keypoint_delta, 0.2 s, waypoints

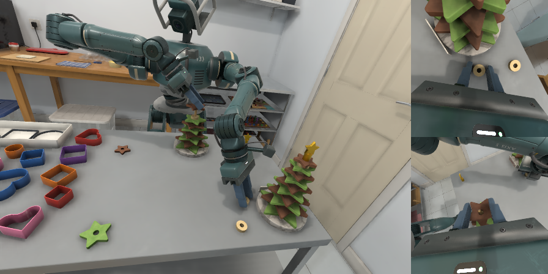R 13 221 607, 71 70 -1, -2 0 -100, 41. L 170 389 368, 38 88 -27, -55 -1 -83, 33. Base. Camera 1205, 7 50 86, 99 -15 0

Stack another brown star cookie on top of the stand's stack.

R500532500501499509499499490 L500500500504500505497500495 B500500500
